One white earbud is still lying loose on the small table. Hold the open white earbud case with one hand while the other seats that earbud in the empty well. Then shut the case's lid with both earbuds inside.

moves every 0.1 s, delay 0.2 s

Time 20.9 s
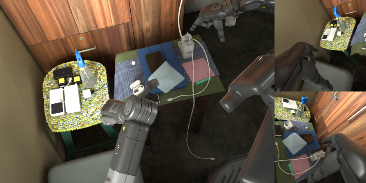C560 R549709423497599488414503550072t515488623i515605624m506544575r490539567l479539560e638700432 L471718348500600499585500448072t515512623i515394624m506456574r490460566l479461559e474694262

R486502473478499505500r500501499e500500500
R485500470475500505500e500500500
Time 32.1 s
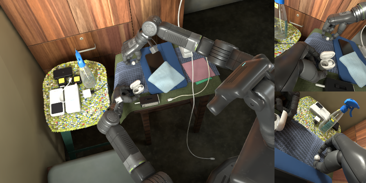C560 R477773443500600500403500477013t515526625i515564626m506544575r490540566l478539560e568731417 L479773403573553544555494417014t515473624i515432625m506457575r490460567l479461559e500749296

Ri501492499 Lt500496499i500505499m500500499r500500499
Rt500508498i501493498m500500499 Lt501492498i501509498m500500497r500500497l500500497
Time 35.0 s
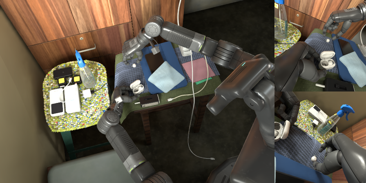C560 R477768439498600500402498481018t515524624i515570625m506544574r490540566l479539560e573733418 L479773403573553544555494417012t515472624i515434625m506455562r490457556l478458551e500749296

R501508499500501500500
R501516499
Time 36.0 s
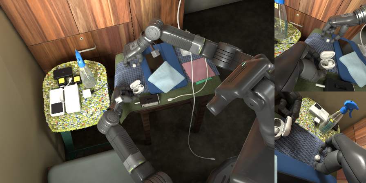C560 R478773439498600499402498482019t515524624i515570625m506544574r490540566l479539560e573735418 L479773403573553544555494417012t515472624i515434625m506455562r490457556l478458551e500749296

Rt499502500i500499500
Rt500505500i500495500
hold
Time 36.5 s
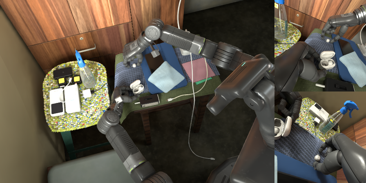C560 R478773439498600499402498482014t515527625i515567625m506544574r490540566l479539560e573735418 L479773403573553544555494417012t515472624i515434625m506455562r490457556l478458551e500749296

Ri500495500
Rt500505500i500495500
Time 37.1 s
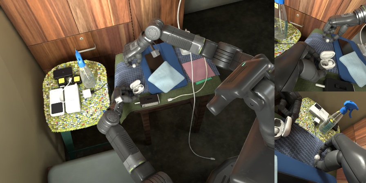C560 R478773439498600499402498482009t515530625i515563626m506544574r490540566l479539560e573735418 L479773403573553544555494417012t515472624i515434625m506455562r490457556l478458551e500749296

Rm500500497r500500497
Rm500500497r500500497l501501497
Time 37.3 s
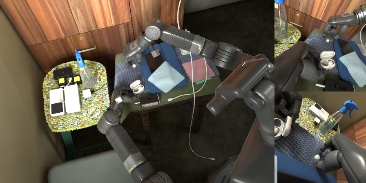C560 R478773439498600499402498482008t515530625i516562626m506544571r490540563l479539558e573735418 L479773403573553544555494417012t515472624i515434625m506455562r490457556l478458551e500749296

Rt501512497m500500497
Rm500500497r500500497l500500498 Lt500491498
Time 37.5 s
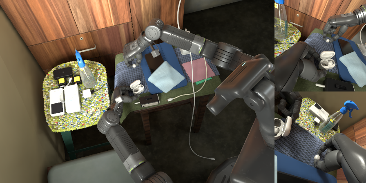C560 R478773439498600499402498482008t515530625i516562626m507544570r491540561l479539556e573735418 L479773403573553544555494417012t515472624i515434625m506455562r490457556l478458551e500749296

Rm500500497l500500498
Rm500500497r500501497l500500498
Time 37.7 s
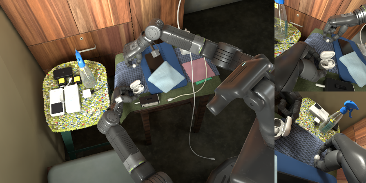C560 R478773439498600499402498482008t515530625i516562626m507544568r491540560l479540555e573735418 L479773403573553544555494417012t515472624i515434625m506455562r490457556l478458551e500749296

hold
Rm500500497r499501498l500501498
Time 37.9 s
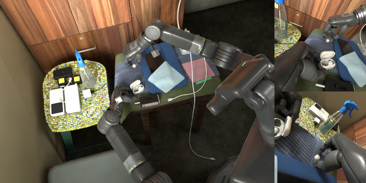C560 R478773439498600499402498482008t515530625i516562626m507544566r491540558l479540553e573735418 L479773403573553544555494417012t515471624i515434625m506455562r490457556l478458551e500749296

hold
hold
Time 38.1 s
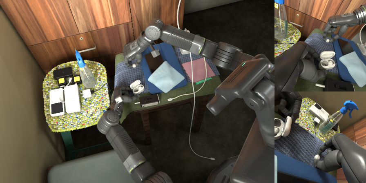C560 R478773439498600499402498482008t515530625i516562626m507544564r490541557l479541552e573735418 L479773403573553544555494417012t515471624i515434625m506455562r490457556l478458551e500749296

Rm500501499r500502499l500501499
hold
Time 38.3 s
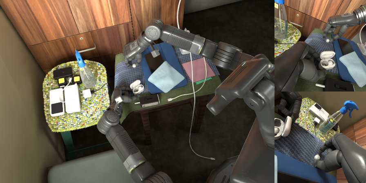C560 R478773439498600499402498482008t515530625i516562626m507544563r490541556l479541551e573735418 L479773403573553544555494417012t515471624i515434625m506455562r490457556l478458551e500749296

hold
R500491498500499500500
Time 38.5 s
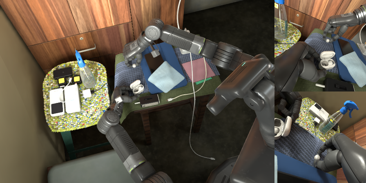C560 R478773439498600499402498482009t515530625i516562626m507545563r490543556l478542551e573735418 L479773403573553544555494417012t515471624i515434625m506455562r490457556l478458551e500749296

R500481497500497499500
R501467491500494498500
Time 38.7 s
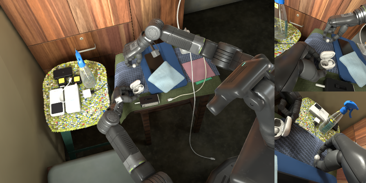C560 R478772439498600499402498481009t515530625i516562626m507545562r490543556l478542551e573735418 L479773403573553544555494417012t515471624i515434625m506455562r490457556l478458551e500749296

R503460484501491497500e491480505
R504461472501489497500
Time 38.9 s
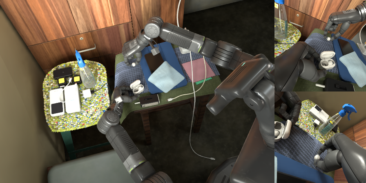C560 R478765437500600499403500476008t515530625i516562626m507545562r490543556l478542551e572732418 L479773403573553544555494417012t515471624i515434625m506455562r490457556l478458551e500749296

R505469463501488496500
R506481454500488496500
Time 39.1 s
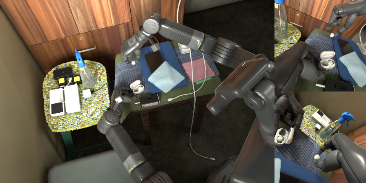C560 R478758433501600500404501470008t515530625i516562626m507545562r490543556l478542551e571729420 L479773403572553544555495417012t515471624i515434625m506455562r490457556l478458551e500749296

R506489452500488496500
R506501450501488496500
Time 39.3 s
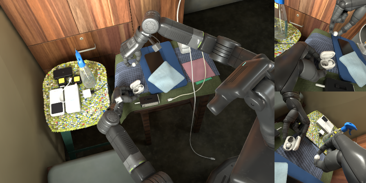C560 R479754425504600501407504462008t515530625i516562626m507545562r490543556l478542551e570728419 L479773403573553544555494417012t515471624i515434625m506455562r490457556l478458551e500749296

R505509452501489496500
R504519463501491497500
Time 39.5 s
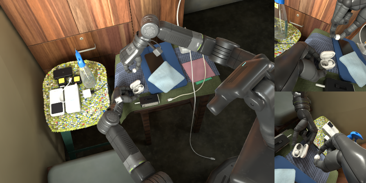C560 R480755412507600502412507453008t515530625i516562626m507545562r490543556l478542551e569730418 L479773403573553544555494417012t515471624i515434625m506455562r490457556l478458551e500749296

R502525476500493498500
R500522489
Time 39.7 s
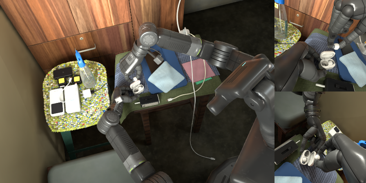C560 R481759405509600503415509448008t515530625i516562626m507545562r490543556l478542551e568733416 L479773403573553544555494417012t515471624i515434625m506455562r490457556l478458551e500749296

R499516496
R500507499500500500500
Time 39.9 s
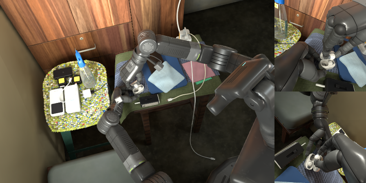C560 R480763404510599503416510446008t515530625i516562626m507545562r490543556l478542551e568735414 L479773403573553544555494417012t515471624i515434625m506455562r490457556l478458551e500749296

hold
hold
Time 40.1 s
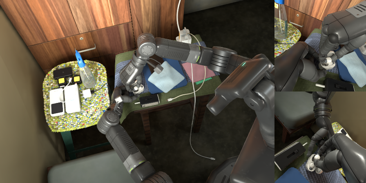C560 R480765404510599503416510446008t515530625i516562626m507545562r490543556l478542551e568736414 L479773403573553544555494417012t515471624i515434625m506455562r490457556l478458551e500749296

hold
R500502501
R500504502501499499500
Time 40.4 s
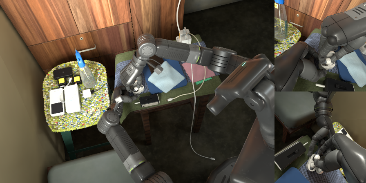C560 R480765404510599503416510446008t515530625i516562626m507545562r490543556l478542551e568736414 L479773403573553544555494417012t515471624i515434625m506455562r490457556l478458551e500749296

R500504501
R500502500
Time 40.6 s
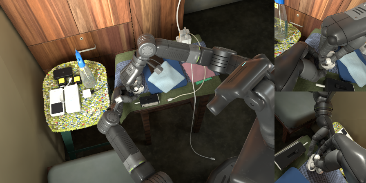C560 R480766404510599503416510446008t515530625i516562626m507545562r490543556l478542551e568736414 L479773403573553544555494417012t515471624i515434625m506455562r490457556l478458551e500749296

hold
hold
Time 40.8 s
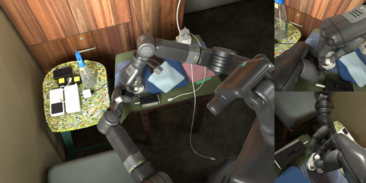C560 R480767405511599504417511445008t515530625i516562626m507545562r490543556l478542551e568736413 L479773403573553544555494417012t515471624i515434625m506455562r490457556l478458551e500749296

hold
Rt501510497i501490497
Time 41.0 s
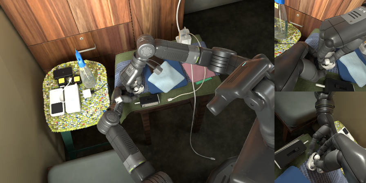C560 R480767405511599504417511445008t515530625i516562626m507545562r490543556l478542551e568736413 L479773403573553544555494417012t515471624i515434625m506455562r490457556l478458551e500749296

Rt500504499i500496499
Rt500499500i500501500
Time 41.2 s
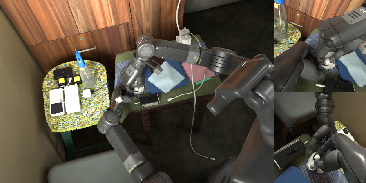C560 R480767405511599504417511445008t515530625i516562626m507545562r490543556l478542551e568736413 L479773403573553544555494417012t515471624i515434625m506455562r490457556l478458551e500749296

Rt500499500
Rt500498500i500502500
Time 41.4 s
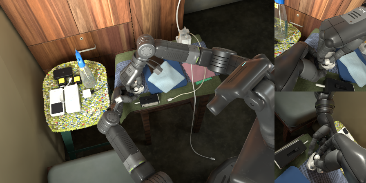C560 R480767405511599504417511445009t515530625i515562626m507545562r490543556l478542551e568736413 L479773403573553544555494417012t515471624i515434625m506455562r490457556l478458551e500749296

Rt500498500i500502500
Rt500496500i500505500m500500501
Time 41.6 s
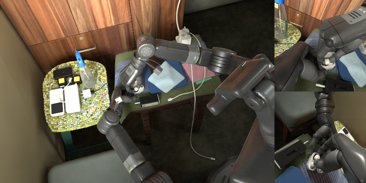C560 R480767405511599504417511445012t515528625i515564626m507545562r490543556l478542551e568736413 L479773403573553544555494417012t515471624i515434625m506455562r490457556l478458551e500749296

Ri500505499m500500502r500497503l500499501
Ri500503499m500498507r500498506l501498505
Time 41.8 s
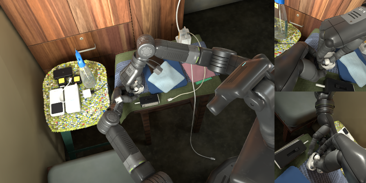C560 R480767405511599504417511445013t515527625i515565626m507545562r490543556l478542551e568736413 L479773403573553544555494417012t515471624i515434625m506455562r490457556l478458551e500749296

Rm500500506r500499505l500498504
Rt501500499m499500506r500500503l501498504
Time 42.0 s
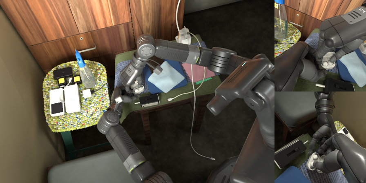C560 R480767405511599504417511445017t515525625i515569625m507545565r490540559l478541552e568736413 L479773403573553544555494417012t515471624i515434625m506455562r490457556l478458551e500749296

Rm499500505r500500502l501498503
Rt500501500i500499500m500499504r500500502
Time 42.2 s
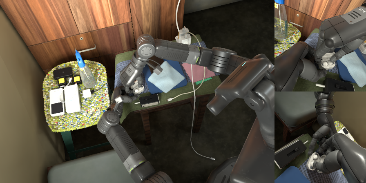C560 R480767405511599504417511445017t515525625i515569625m507544569r490541561l478540555e568736413 L479773403573553544555494417012t515471624i515434625m506455562r490457556l478458551e500749296

Rm500499503r500500502l500500502
Rr500500502
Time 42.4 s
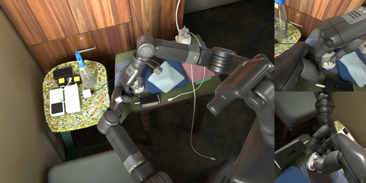C560 R480767405511599504417511445017t515525624i515569625m506544573r490540563l479538557e568736413 L479773403573553544555494417012t515471624i515434625m506455562r490457556l478458551e500749296

Rm500500501r500500502
Rr500500502l500501501
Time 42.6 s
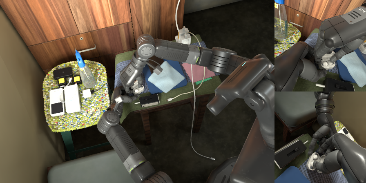C560 R480767405511599504417511445016t515525625i515569625m506543574r490540564l479538558e568736413 L479773403573553544555494417012t515471624i515434625m506455562r490457556l478458551e500749296

hold
R502498499
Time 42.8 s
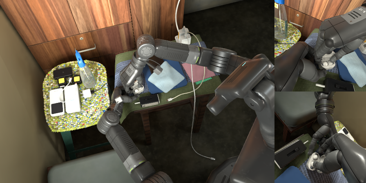C560 R480767405511599504417511445016t515526625i515568625m506543574r490540566l479539559e568736413 L479773403573553544555494417012t515471624i515434625m506455562r490457556l478458551e500749296

R505495502500499500500l500500501
R509492504500498500500
R512493506500497500500
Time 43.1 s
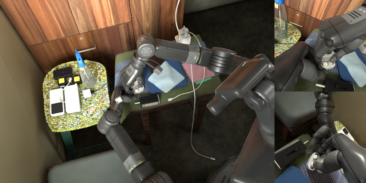C560 R481767405511599504417511445016t515526625i515568625m506543574r490540566l479539559e568736414 L479773403573553544555494417012t515471624i515434625m506455562r490457556l478458551e500749296

R512497506500497500500
R508502505500497500500
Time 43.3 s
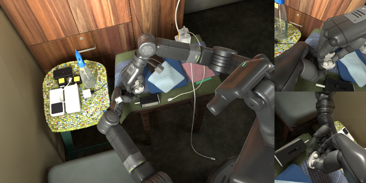C560 R482765406510599504418511444016t515526625i515568625m506543574r490540566l478539560e570736415 L479773403573553544555494417012t515471624i515434625m506455562r490457556l478458551e500749296

R503504501500497500500
R500504499
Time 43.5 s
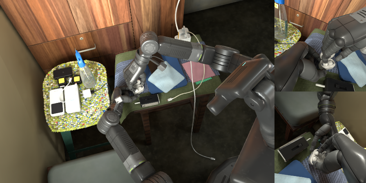C560 R485766407510599504419511442016t515526625i515568625m506543574r490540566l478539560e572736416 L479773403573553544555494417012t515471624i515434625m506455562r490457556l478458551e500749296

R500499499
R502490501
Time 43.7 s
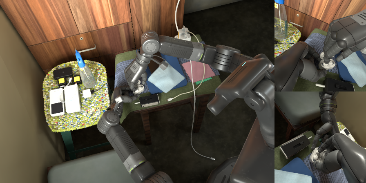C560 R485766407510599504420510441016t515526625i515568625m506543574r490540566l478539560e571736416 L479773403573553544555494417012t514471624i515434625m506455562r490457556l478458551e500749296

R502483501i499500500
R501484501
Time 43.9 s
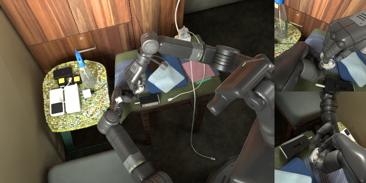C560 R485766407510599504420511440016t515526625i515569625m506543574r490540566l478539560e571736416 L479773403573553545555495417012t514471624i515434625m506455562r490457556l478458551e500749296

hold
R501498499
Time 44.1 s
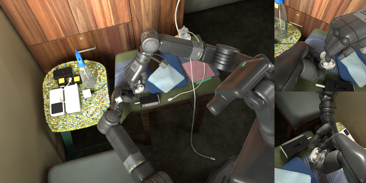C560 R485762408510599504420511440016t515526625i515569625m506543574r490540566l478539560e571734416 L479773403573553544555495417012t514471624i515434625m506455562r490457556l478458551e500749296

hold
R501499499
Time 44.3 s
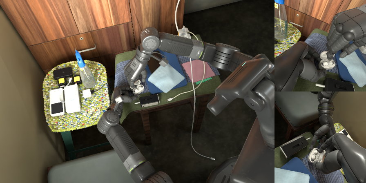C560 R485762408510599504420511441016t515526625i515569625m506543574r490540566l478539560e571734416 L479773403573553544555494417012t514471624i515434625m506455562r490457556l478458551e500749296

R501500499
R501504498
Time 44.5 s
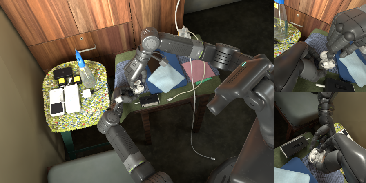C560 R485762408510599504420511440016t515526625i515569625m506543574r490540566l478539560e571734416 L479773403573553544555494417012t514471624i515434625m506455562r490457556l478458551e500749296

R500509497500500499500
R500510497
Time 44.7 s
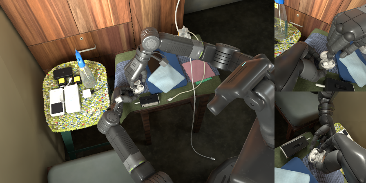C560 R485762408510599504420511441016t515526625i515569625m506543574r490540566l478539560e571735416 L479773403573553544555494417012t514471624i515434625m506455562r490457556l478458551e500749296

R500507497
R500503499500501500500
